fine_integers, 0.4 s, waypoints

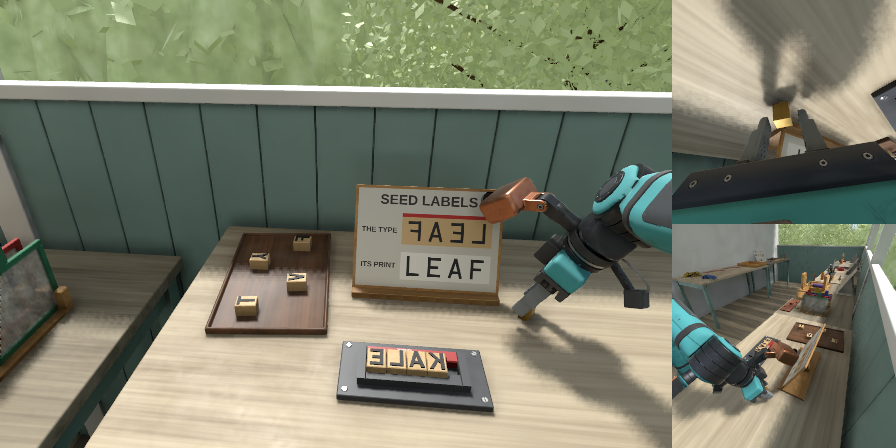R 594 118 34, 17 41 -90, -92 39 0, 39. Camera -29 231 475, 83 28 -48, 32 -95 0
59360,11798,3359,-15097,22846,3545,3882

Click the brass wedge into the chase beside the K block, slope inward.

59311,11802,3347,-15203,22795,3576,0
